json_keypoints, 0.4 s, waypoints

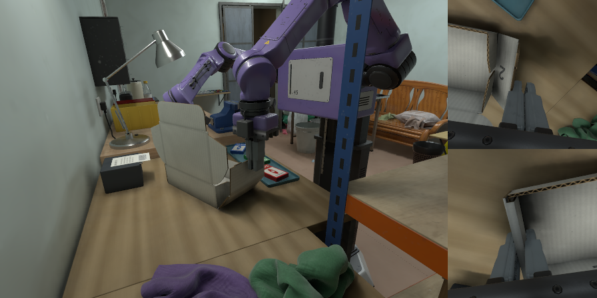R 613 -56 41, 0 1 -100, -26 96 1, 13. L 534 214 112, 0 0 -100, -27 96 0, 5. Base. Camera 850 636 340, -45 -83 -33, -86 50 -6
{"right": {"points": [613.4, -56.6, 161.5, 617.4, -72.0, 41.4, 608.5, -39.7, 41.6]}, "left": {"points": [534.7, 214.1, 232.0, 530.9, 226.3, 112.1, 537.8, 202.0, 112.0]}, "base": [0.0, 0.0, 0.000]}

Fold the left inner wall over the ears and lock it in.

{"right": {"points": [612.6, -56.3, 158.3, 617.1, -70.7, 38.3, 609.1, -42.4, 38.2]}, "left": {"points": [548.8, 166.9, 231.2, 536.6, 207.7, 111.1, 560.0, 125.3, 111.3]}, "base": [0.0, 0.0, -0.001]}
